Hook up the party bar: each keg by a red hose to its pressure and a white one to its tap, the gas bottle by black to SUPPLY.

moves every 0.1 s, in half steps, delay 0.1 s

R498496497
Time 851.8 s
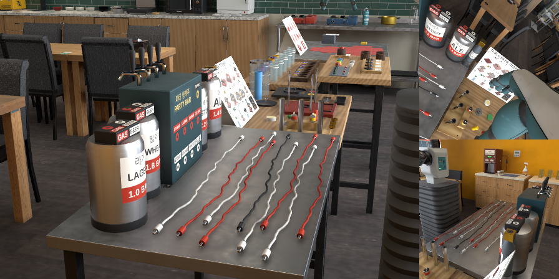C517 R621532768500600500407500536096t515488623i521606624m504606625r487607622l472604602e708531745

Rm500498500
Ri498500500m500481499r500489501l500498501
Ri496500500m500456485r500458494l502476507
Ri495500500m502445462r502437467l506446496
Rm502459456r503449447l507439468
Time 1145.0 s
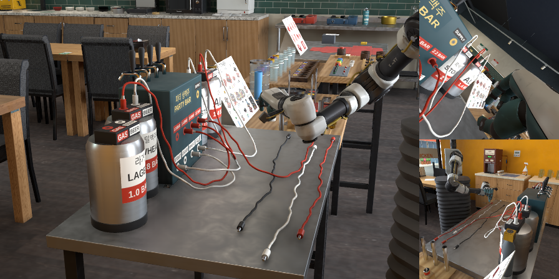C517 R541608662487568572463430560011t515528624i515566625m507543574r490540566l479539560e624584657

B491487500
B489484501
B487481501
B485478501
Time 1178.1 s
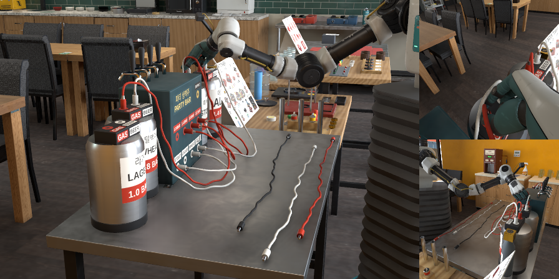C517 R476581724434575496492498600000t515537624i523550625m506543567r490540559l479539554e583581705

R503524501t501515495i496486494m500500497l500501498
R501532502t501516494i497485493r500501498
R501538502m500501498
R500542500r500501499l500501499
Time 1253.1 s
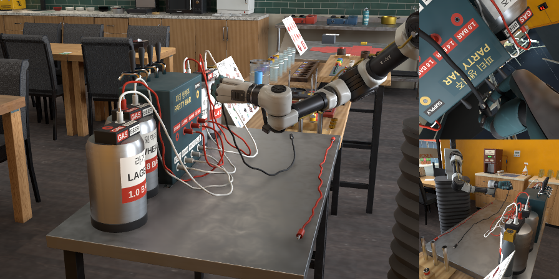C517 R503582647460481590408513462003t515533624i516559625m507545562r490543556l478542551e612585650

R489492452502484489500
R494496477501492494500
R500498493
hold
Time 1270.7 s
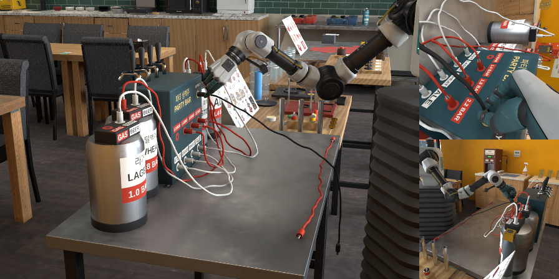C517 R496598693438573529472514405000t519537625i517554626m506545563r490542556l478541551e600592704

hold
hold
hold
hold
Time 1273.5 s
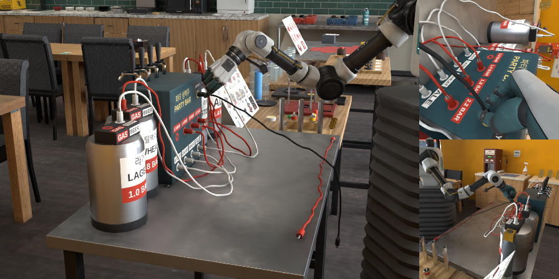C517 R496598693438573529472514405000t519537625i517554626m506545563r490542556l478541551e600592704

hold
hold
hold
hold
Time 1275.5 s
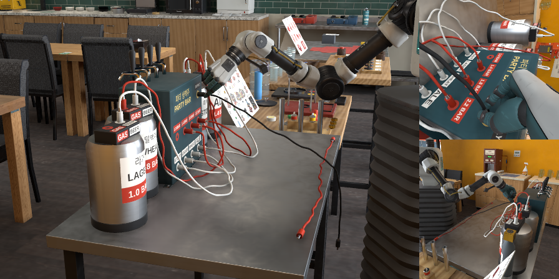C517 R496598693438573529472514405000t519537625i517554626m506545563r490542556l478541551e600592704

hold
hold
hold
hold
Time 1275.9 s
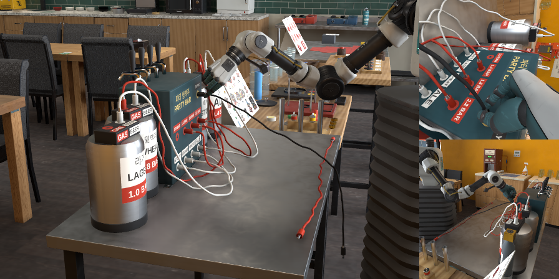C517 R496598693438573529472514405000t519537625i517554626m506545563r490542556l478541551e600592704

hold
hold
hold
hold
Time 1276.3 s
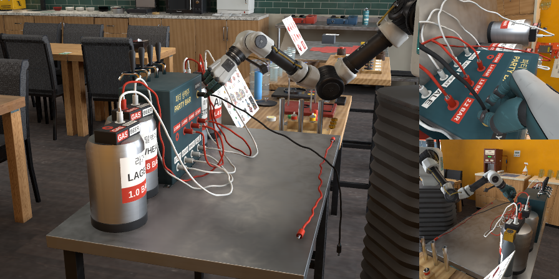C517 R496598693438573529472514405000t519537625i517554626m506545563r490542556l478541551e600592704

hold
hold
hold
hold
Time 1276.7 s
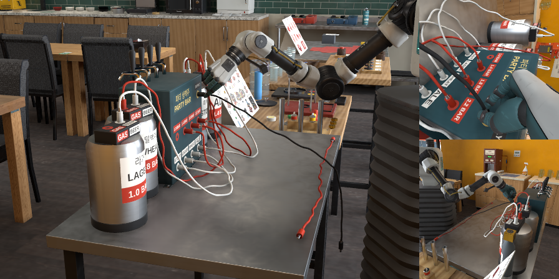C517 R496598693438573529472514405000t519537625i517554626m506545563r490542556l478541551e600592704

hold
hold
hold
hold
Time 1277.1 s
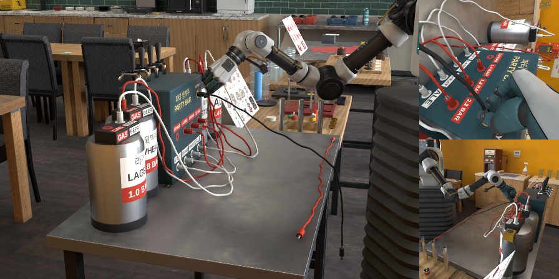C517 R496598693438573529472514405000t519537625i517554626m506545563r490542556l478541551e600592704

hold
hold
hold
hold
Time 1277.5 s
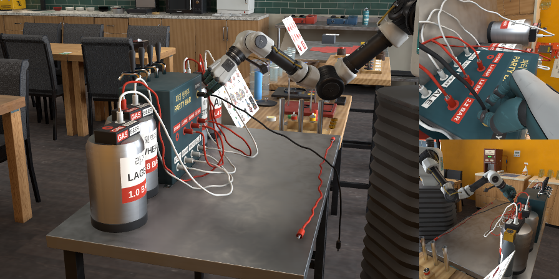C517 R496598693438573529472514405000t519537625i517554626m506545563r490542556l478541551e600592704

hold
hold
hold
hold
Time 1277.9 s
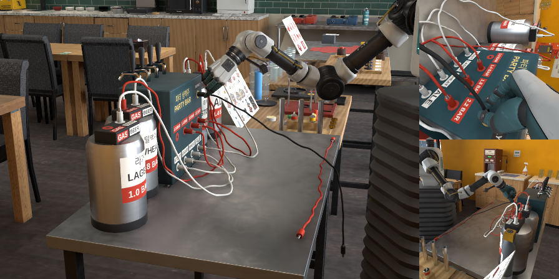C517 R496598693438573529472514405000t519537625i517554626m506545563r490542556l478541551e600592704

hold
hold
R492496503
R502496499r500501500l500501500
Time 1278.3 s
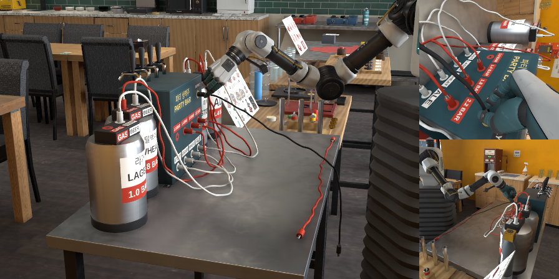C517 R496598693438573529472514405000t519537625i517555626m506545563r490542556l478541551e600593704

R503496498t498513495i502487495m500500502r500500501l500500501
Rt497501498i500500498m500499503r500499506l501498505
Rt497493499i498508499m500499509l501498507
Rt497492500i498509499m500499509r500499504l501498506
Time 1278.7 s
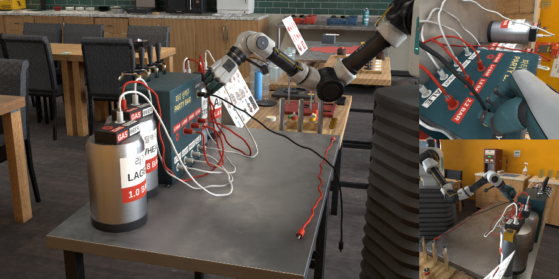C517 R496599693437572530471514405000t517536624i517556625m506544566r490541560l479540554e601594705

Rt497492501i498509500r500500502l500499504
Rt499497500i499505500r500500502l500500502
Ri500501500m500500501r500500502
R505492497t500497500i500503500r500500502
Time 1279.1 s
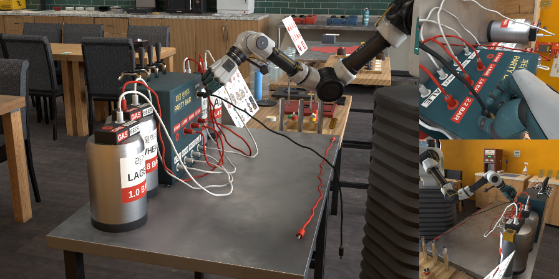C517 R496598693437572530471515405010t515529624i515565625m506544574r490541563l478539559e601593704

R512476492r500500502
R518456488498502501500
R520448487489514498500r500499501
R520450487479528495500
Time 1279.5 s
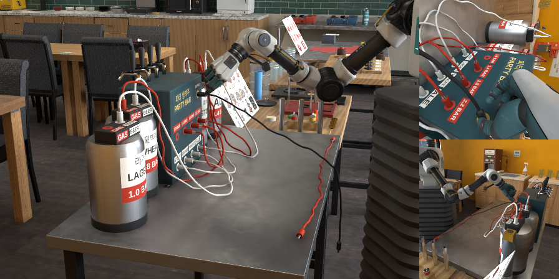C517 R498593691437572530469513406014t515526624i515567625m506544574r490541566l478539559e601593704

R519460492473538492500
R518470498469544490500
R518474502469546490500
R521478505469548490500
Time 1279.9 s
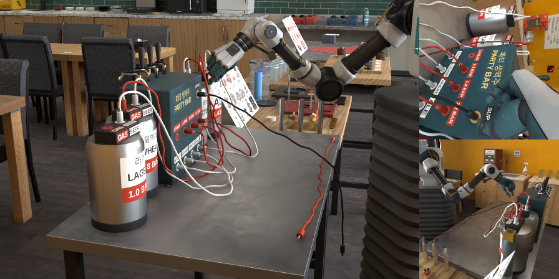C517 R502586690451582530444497417015t515526624i515567625m506544574r490540566l478539559e600593703

R523482506467548491500
R525488505467546491500
R526490507470546491500
R527494508470548491500
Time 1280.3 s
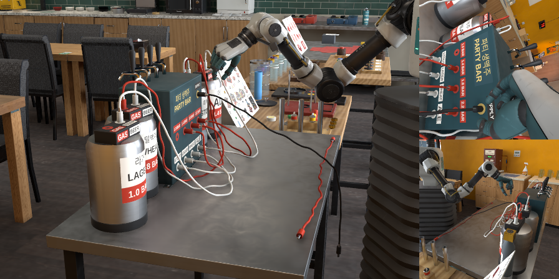C517 R508583691467592523419485444015t515526624i515567625m506544574r490540566l478539559e601594703

R526496507468548492500
R526498507468548492500
R527500508471546493500
R524502508474540493500
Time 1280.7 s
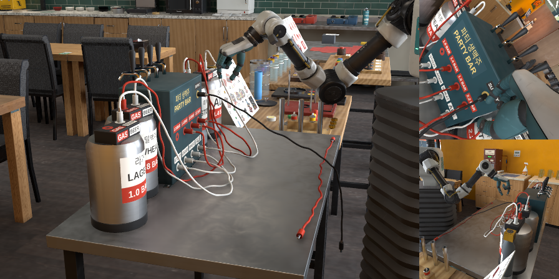C517 R513584693479597511404481480015t515526624i515567625m506544574r490540566l478539559e604596703

R518500505481530496500
R513500501489520498500
R509498499494510499500
hold
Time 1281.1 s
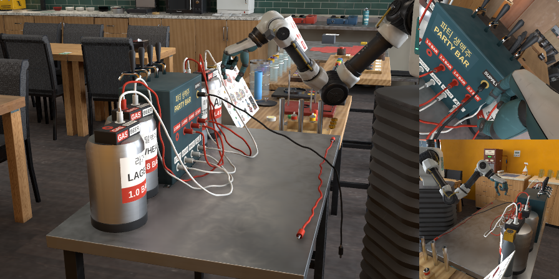C517 R517585694483598502402483502015t515526624i515567625m506544574r490540566l478539559e605597704

R502496499
hold
hold
hold
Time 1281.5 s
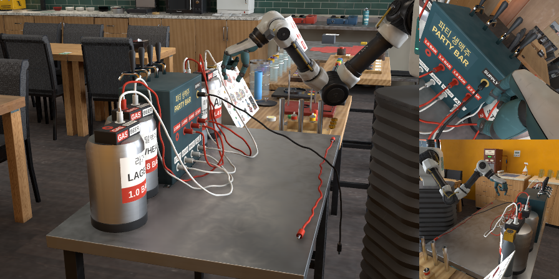C517 R517585694483598502402483502015t515526624i515567625m506544574r490540566l478539559e605597704

hold
hold
hold
B499501500
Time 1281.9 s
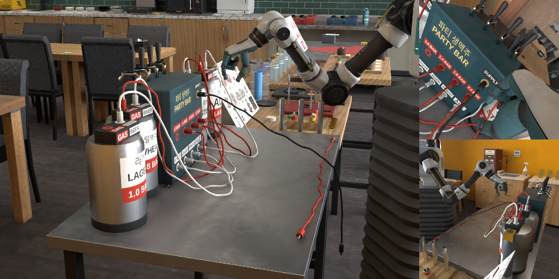C517 R517585694483598502402483502015t515526624i515567625m506544574r490540566l478539559e605597704

B496505498
B490513495
B484521492
B479529489
